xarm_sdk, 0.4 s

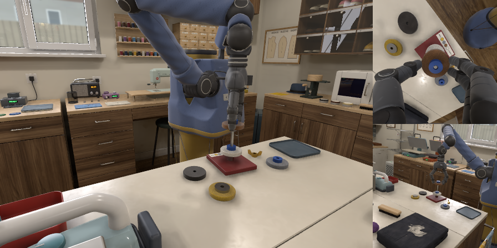R 529 -547 1043, 0 0 -100, -50 87 0, 61, tips 0 -42 176, 15 42 178, -15 42 178. Base. Camera 920 -1145 1242, -69 67 -29, 69 72 1
arm.set_servo_cartesian([528.9, -547.1, 1042.6, 179.8, 0.0, -150.3])
arm.set_gripper_position(343)
arm.move_thumb(0.0, -41.8, 176.3)
arm.move_index(15.2, 41.7, 177.7)
arm.move_middle(-15.2, 42.5, 177.8)
base.move(0.0, 0.0, 0.0)

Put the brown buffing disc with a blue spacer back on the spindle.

arm.set_servo_cartesian([529.3, -546.8, 1022.4, 179.7, 0.0, -150.3])
arm.set_gripper_position(262)
arm.move_thumb(0.0, -34.7, 174.6)
arm.move_index(15.2, 35.4, 176.8)
arm.move_middle(-15.2, 35.3, 176.7)
